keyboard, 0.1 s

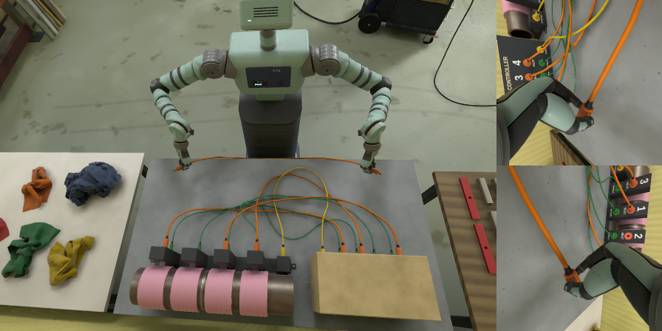R -415 1109 566, -52 85 -12, 51 19 -84, 7, tips 13 24 105, 13 50 105, 5 37 54. L 432 1110 512, 53 83 -17, 60 -22 77, 7, tips 13 -24 104, 13 -51 105, 5 -38 53. Base. Camera 2059, -8 89 45, 100 9 0

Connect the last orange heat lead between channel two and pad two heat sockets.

R> d6 r4 s10 i1 q4 x7 L> a7 r5 s9 i1 e4 l1 x7
